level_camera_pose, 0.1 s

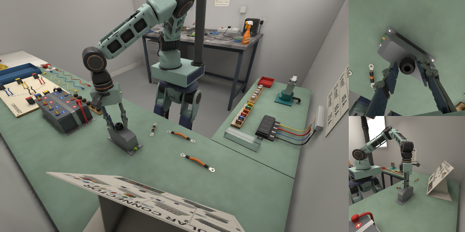R -259 441 505, 1 100 1, -98 1 -21, 42. Base. Camera 1406, -3 62 78, 100 4 0
R435610376501600501402501479042 B500500500

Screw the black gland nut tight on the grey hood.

R435610376501600501421501439042
